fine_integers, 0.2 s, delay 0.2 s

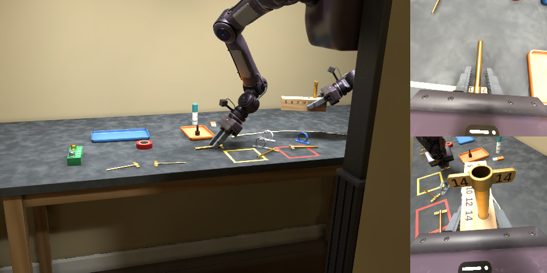R 434 -93 141, 29 80 -53, 94 -34 -1, 50. L 386 329 17, -3 66 -75, 100 4 0, 28. Base. Camera -1085 796 543, 91 -27 -31, -27 -96 2
43404,-9318,14094,-19247,-13440,-10592,4991,38562,32921,1722,-17627,-18361,-6613,2782,0,0,0

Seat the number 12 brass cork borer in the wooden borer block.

43376,-9314,14185,-19226,-13432,-10620,3984,38534,32937,1567,-17637,-18350,-6610,0,-1,20,1
